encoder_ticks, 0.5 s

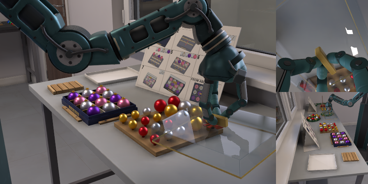R joints 88 35 78 -18 -77 -154, 67 -545 148, 0 0 -100, 42 91 0, 7, tips 0 -9 148, 16 9 152, -7 4 148. Torso joints 713. Base. Camera -607 -337 449, 94 -4 -33, -5 -100 -3
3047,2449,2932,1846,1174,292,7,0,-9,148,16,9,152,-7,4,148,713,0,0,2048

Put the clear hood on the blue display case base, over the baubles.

2889,2372,3085,1752,1032,406,6,0,4,140,-13,-8,132,13,-7,133,713,0,0,2048
